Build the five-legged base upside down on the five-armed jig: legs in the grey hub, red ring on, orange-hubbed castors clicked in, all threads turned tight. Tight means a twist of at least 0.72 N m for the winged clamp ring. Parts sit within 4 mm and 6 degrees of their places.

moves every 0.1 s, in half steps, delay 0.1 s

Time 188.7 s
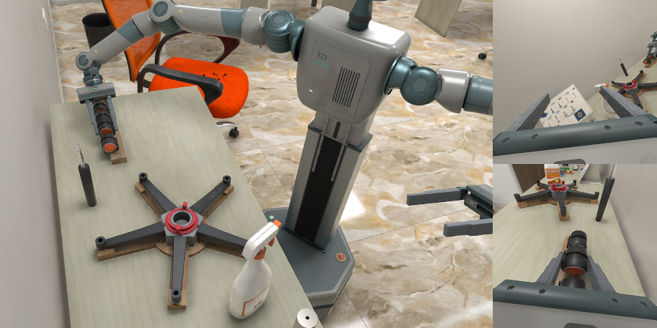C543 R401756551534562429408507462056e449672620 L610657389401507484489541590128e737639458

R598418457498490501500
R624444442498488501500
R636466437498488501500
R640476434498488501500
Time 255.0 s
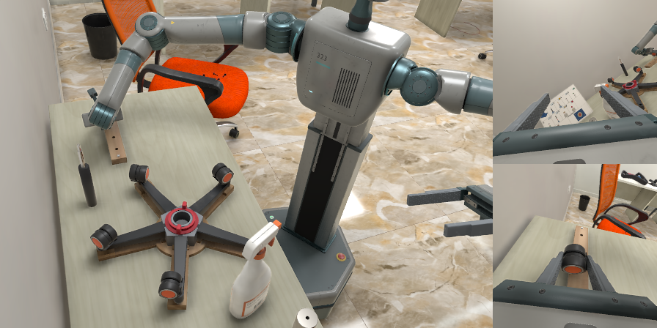C543 R392756572474561574592493538056e441672589 L610657389401507484489541590128e737639458

R576424427500454502500
R594450411500450500500
R603468403500450500500e496488472
R605480399500448500500
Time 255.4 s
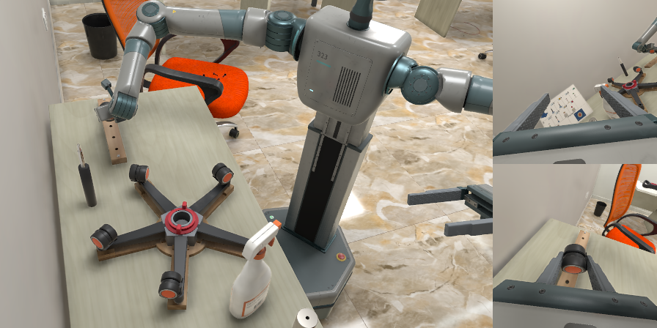C543 R404742560454562564579495562056e441665593 L610657389401507484489541590128e737639458

R608488398500448500500
R610490396500448500500e494490427
R612492397500448500500e495484413
R613492395500448500500e498486403
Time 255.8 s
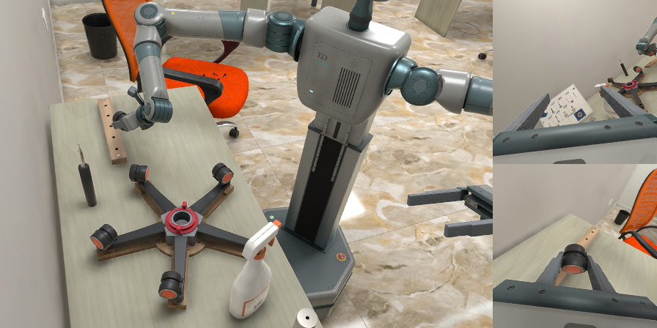C543 R418740545439562550561495579056e441664587 L610657389401507484489541590128e737639458

R613492395498448500500e505482390 Le499504496
R613492395498448500500e509480381
R613490395498448500500e514480376
R613490395498448500500e521484372
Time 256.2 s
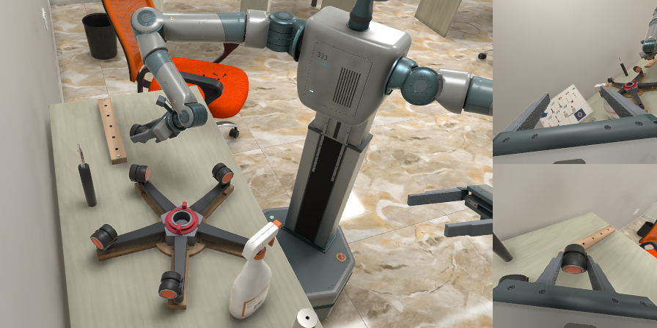C543 R438739526426561528532496595056e441661566 L610657388401507484489542590128e737639458

R615492395498446500500e531480366
R615492393498446500500e541478360
R615492393498446500500e546482365
R617492394498448500500
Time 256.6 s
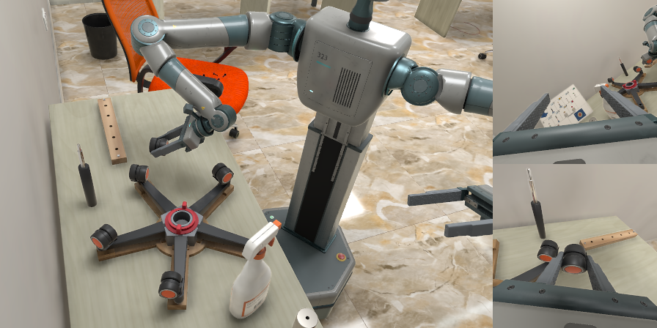C543 R456737509421561504503497600056e447658545 L610657388401507484489541590128e737639458

R617490394498448500500
R619490394498446500500
R618490396499446498500
R620492396499446498500
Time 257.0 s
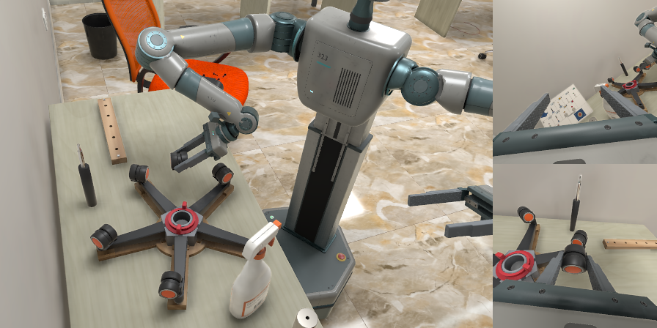C543 R472736494422561485478497598056e453658530 L610657388401507484489541590128e737639458

R620492396499446498500e567486407
R623492395498446500500e568482409
R623490395498446500500e568478417
R625490395499446498500e568480427
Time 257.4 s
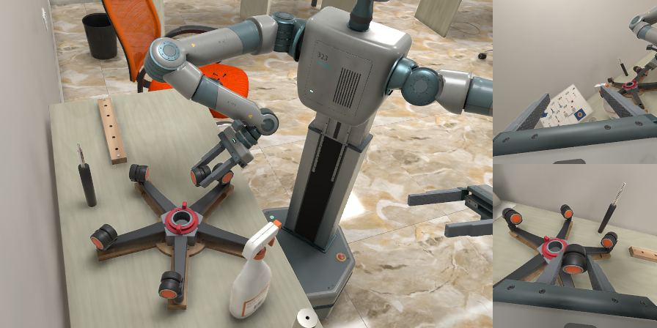C543 R494735475432562460448498585056e466656511 L610657388401507484489541590128e737639458

R624490397499446498500e560476438
R624488397499446498500e563472443
R626490398499446498500e554480451
R626492400499446498500e548492460
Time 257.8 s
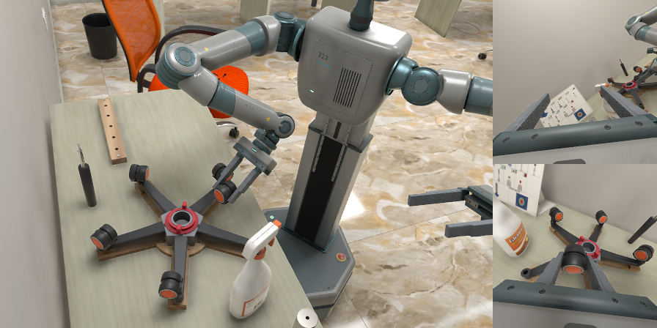C543 R513734458447562442426498567056e476652501 L610657388401507484489541590128e737639458

R625492402499446498500
R615496412499450498500
R600502424499456498500
R570512446499470498500
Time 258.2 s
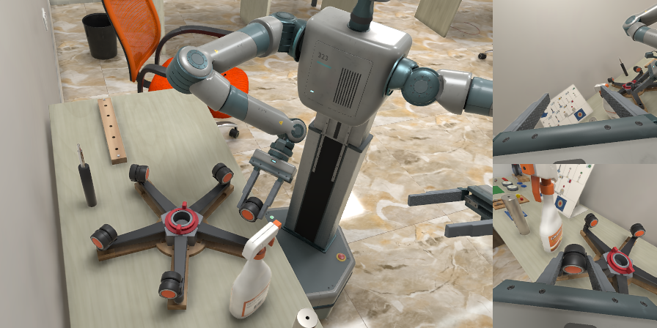C543 R533733442465562430410499544056e483651496 L610657388401507484489541590128e737639458

R542522469499480498500
R519520488
hold
hold
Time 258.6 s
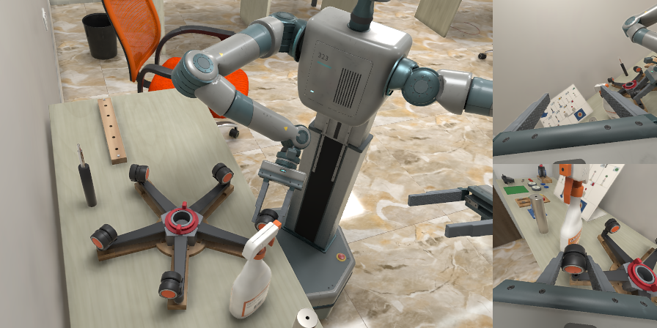C543 R540736436473562426406500534056e484652494 L610657388401507484489541590128e737639458

hold
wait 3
R497498503
hold
hold
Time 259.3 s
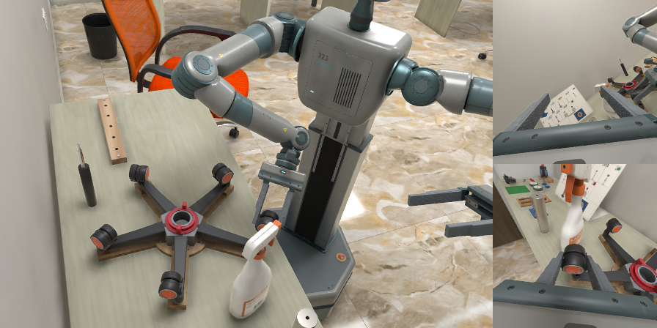C543 R540736436474562426406500533056e484653494 L610657388401507484489541590128e737639459

hold
R499508504498500501500
R499518504
R501530504496500501500
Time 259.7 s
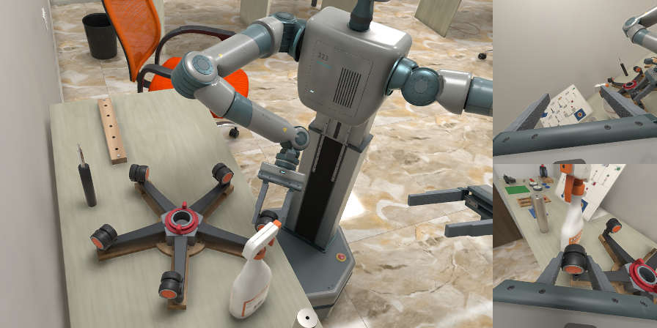C543 R540737436474561426406500533056e484653495 L610657388401507484489541590128e737639458

R499538504
R501542504498500501500
R499546504
R500546502
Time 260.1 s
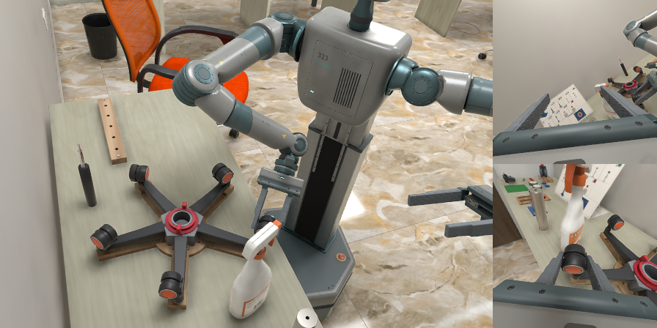C543 R540743436474560425406500533056e485658494 L610657388401507484489541590128e737639458

R500546502
R501546502
R497548505
R497544503
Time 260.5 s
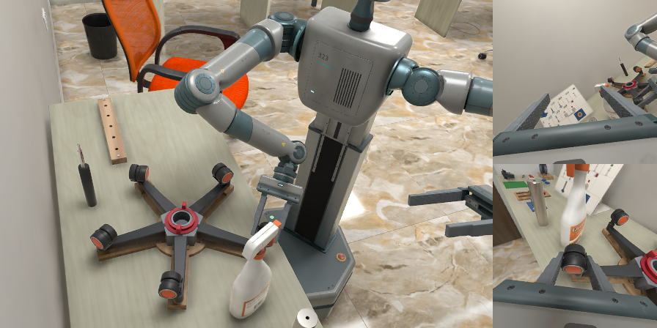C543 R540751436474560424406500533056e486666493 L610657388401507484489541590128e737639458

R497542505
R497548505
R495552505e504530501
R495550505
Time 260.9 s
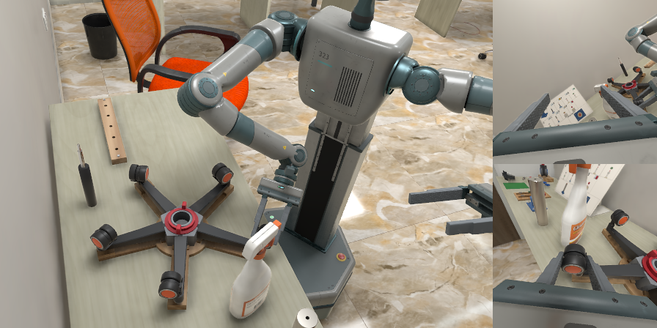C543 R541752436472556422406499533056e487669493 L611657389401507484489542590128e737639458

R495546505
R494524501
R493502494
R491492494
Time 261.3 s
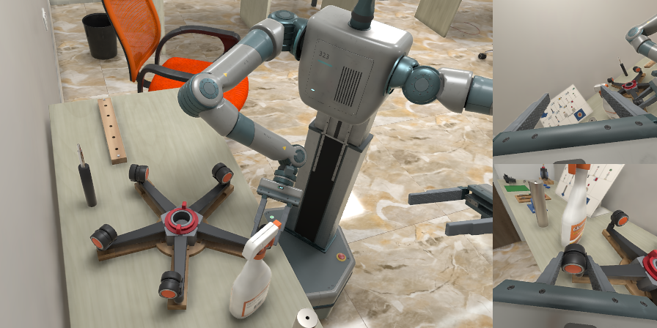C543 R541752436473556422406500533056e488668492 L611657389401507484489542590128e736640458

R493488494
R494488499
hold
hold
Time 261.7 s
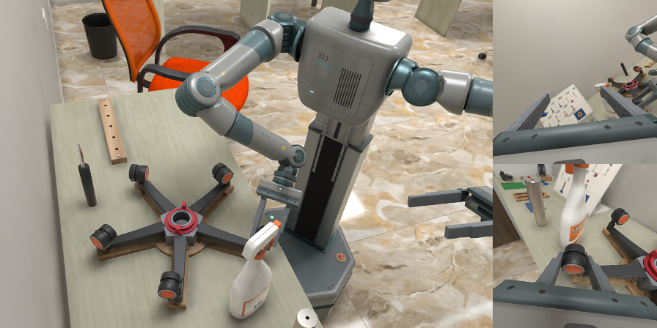C543 R540751434473559424406501534056e487666493 L610657388401507484489541590128e737639458

hold
hold
hold
R496498499
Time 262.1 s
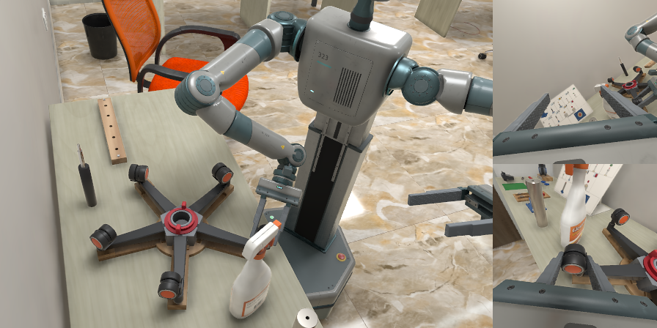C543 R540751435473559424406501534056e486666493 L610657388401507484489541590128e737639458

R495498497
R495500495
R496500493
hold
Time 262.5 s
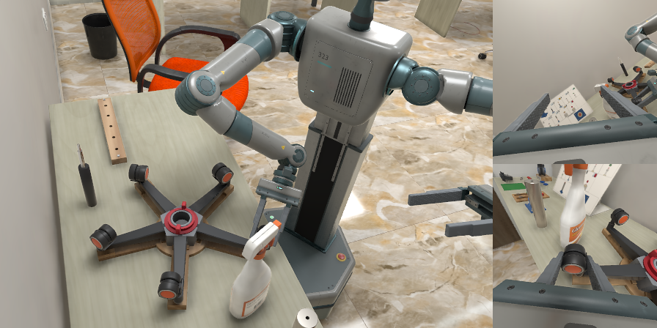C543 R540751434473559424406501535056e486666493 L610657389401507484489541590128e737639458

hold
hold
hold
R499498504
R501498506504494501516
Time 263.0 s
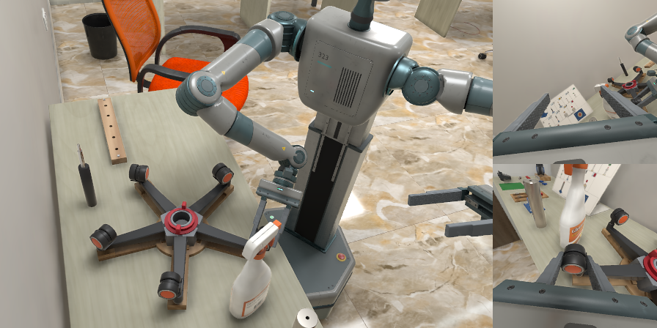C543 R540751433472559424407501535056e487666493 L610657388401507484489541590128e737639458

hold
R501496506
hold
R499492504
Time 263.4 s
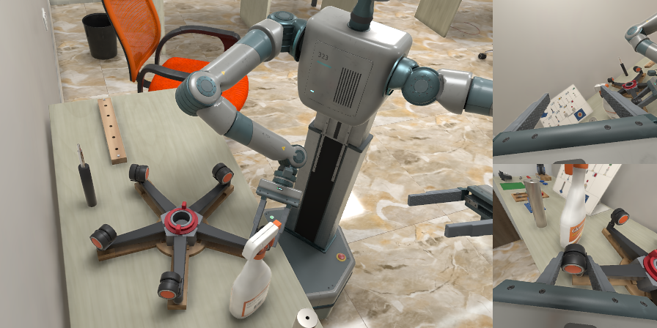C543 R540751434473559424406501535064e487666493 L610657388401507484489541590128e737639458

R501478504502498500500
R501456504
R501424506
R503398513500500500517
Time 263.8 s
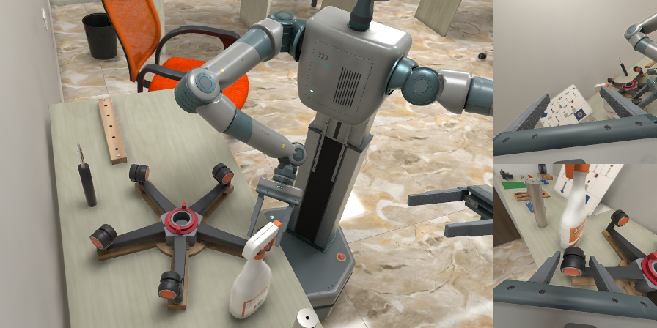C543 R540747434473560425406500533072e486661493 L610657388401507484489541590128e737639458

R510388535e499414506
R521396560500500500503
R526414576
R525432578
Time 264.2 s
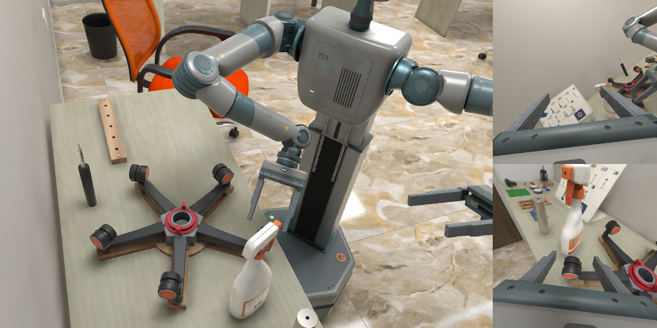C543 R542731439473560425406500533092e486649494 L610657388401507485489541590128e737639458

R520452566
R515470551
R511484533
hold
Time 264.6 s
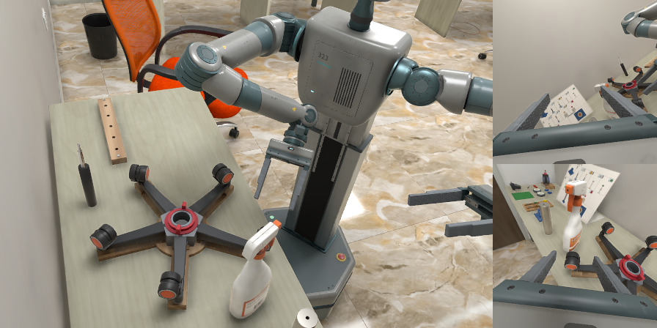C543 R545724449474560425406500533092e487646493 L610657389401507484489541590128e737639458

hold
hold
hold
hold
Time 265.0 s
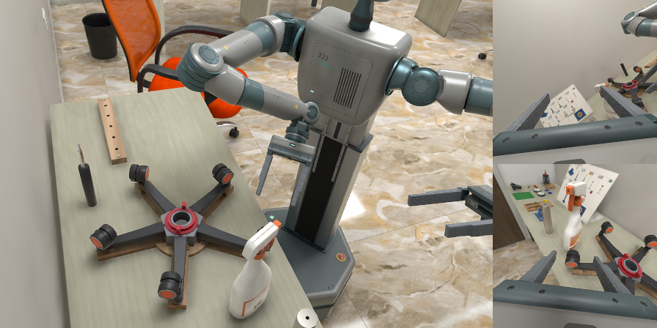C543 R546723450473560425406500533092e488646493 L610657388401507484489541590128e737639458

hold
hold
hold
hold
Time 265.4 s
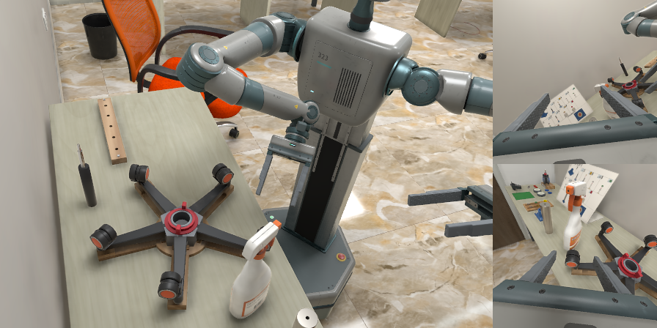C543 R546723450473560425406500534092e488646493 L610657388401507484489541590128e737639458

hold
hold
hold
hold
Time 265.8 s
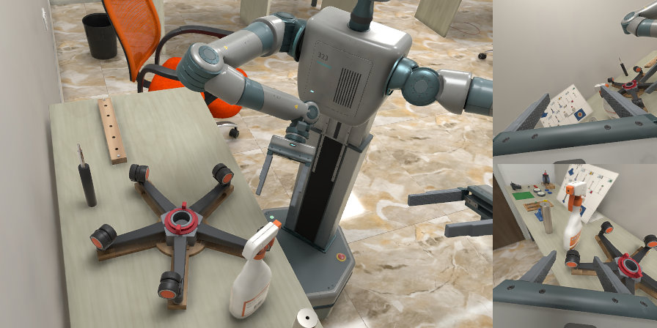C543 R546723450473560425406500534092e488646493 L610657388401507484489541590128e737639458

done
